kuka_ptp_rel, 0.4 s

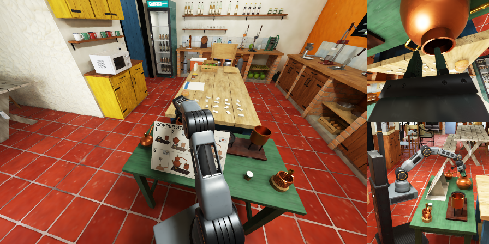R joints 11 43 69 -19 49 49, 666 -170 943, 27 -31 -91, 76 65 1, 30. Torso joints 443. Base. Camera 18 131 1483, 71 -32 -63, -41 -91 0

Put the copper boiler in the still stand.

PTP_REL {A1 -1.37, A2 2.45, A3 -6.57, A4 0.55, A5 4.29, A6 0.12}
GRIP(69.1)
